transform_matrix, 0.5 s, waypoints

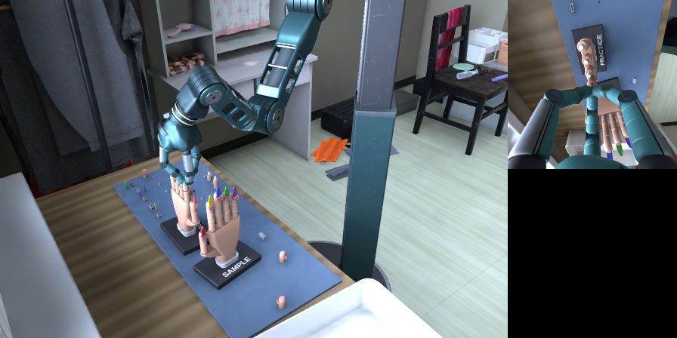R 317 434 203, 0 1 -100, -99 -12 -1, 2, tips 0 -9 151, 8 5 151, -8 5 152. Base. Camera -41 1267 783, 19 -82 -53, -98 -20 -4
matrix: 0.115 -0.993 0.004 0.317 -0.993 -0.115 0.015 0.434 -0.014 -0.005 -1.000 0.203; gripper: 0.002; thumb: 0.000 -0.009 0.151; index: 0.008 0.005 0.151; middle: -0.008 0.005 0.152
base: 0.000 0.000 0.000

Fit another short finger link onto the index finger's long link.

matrix: 0.120 -0.993 0.001 0.319 -0.993 -0.120 -0.001 0.435 0.001 -0.001 -1.000 0.195; gripper: 0.000; thumb: 0.000 -0.007 0.150; index: 0.005 0.003 0.150; middle: -0.005 0.003 0.150
